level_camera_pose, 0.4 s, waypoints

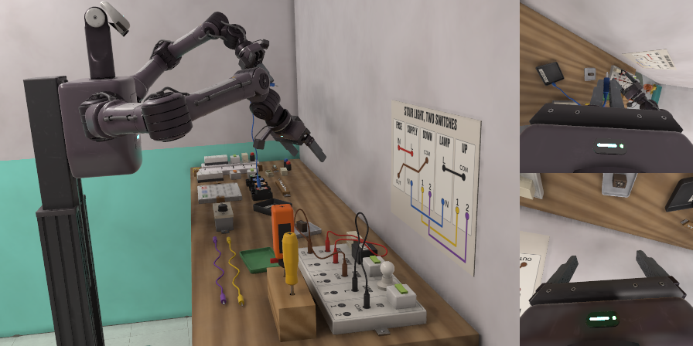R 118 297 1437, 54 75 38, -58 0 81, 110. L 23 106 1711, 51 71 -48, 24 -66 -72, 10. Base. Camera 546, -1 23 97, 100 5 0
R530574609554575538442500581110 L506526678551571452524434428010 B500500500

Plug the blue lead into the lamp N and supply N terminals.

R529574609554575539442500581110 L528517667551569448561429465000
